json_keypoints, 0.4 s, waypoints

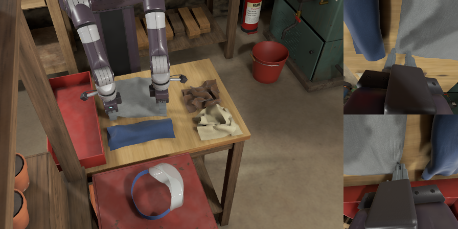R 568 -90 814, -4 0 -100, 100 6 -4, 2. L 591 113 833, -1 0 -100, -98 17 1, 28. Base. Camera 1572 -67 1874, -66 15 -74, 24 97 -3
{"right": {"points": [572.4, -90.9, 933.5, 556.6, -91.0, 814.0, 578.5, -89.7, 813.1]}, "left": {"points": [591.6, 112.8, 953.2, 567.3, 117.2, 833.3, 614.7, 108.9, 833.0]}, "base": [0.0, 0.0, 0.000]}

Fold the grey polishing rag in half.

{"right": {"points": [572.1, -90.8, 932.4, 555.7, -91.0, 813.0, 578.6, -89.7, 812.0]}, "left": {"points": [598.0, 112.2, 937.4, 574.1, 116.6, 817.4, 621.4, 108.3, 817.3]}}
